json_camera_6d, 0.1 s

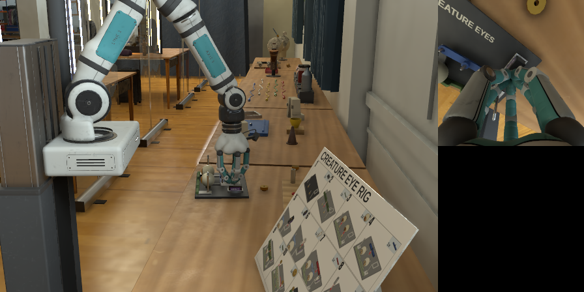R 40 100 1512, 1 96 27, -28 26 -92, 6, tips 0 -12 146, 10 -3 146, 6 8 147, -7 9 146, -9 -3 146. Base. Camera 551, 0 -96 -26
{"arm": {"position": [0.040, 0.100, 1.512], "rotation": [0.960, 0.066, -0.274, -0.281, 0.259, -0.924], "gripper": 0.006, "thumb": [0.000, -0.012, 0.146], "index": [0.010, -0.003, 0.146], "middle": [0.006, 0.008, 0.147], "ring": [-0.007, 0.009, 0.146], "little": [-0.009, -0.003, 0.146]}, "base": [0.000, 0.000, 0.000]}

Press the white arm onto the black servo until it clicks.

{"arm": {"position": [0.038, 0.112, 1.515], "rotation": [0.959, 0.071, -0.274, -0.283, 0.256, -0.924], "gripper": 0.000, "thumb": [0.000, -0.009, 0.145], "index": [0.006, -0.001, 0.144], "middle": [0.003, 0.004, 0.144], "ring": [-0.004, 0.006, 0.144], "little": [-0.005, -0.001, 0.144]}, "base": [0.000, 0.000, 0.000]}
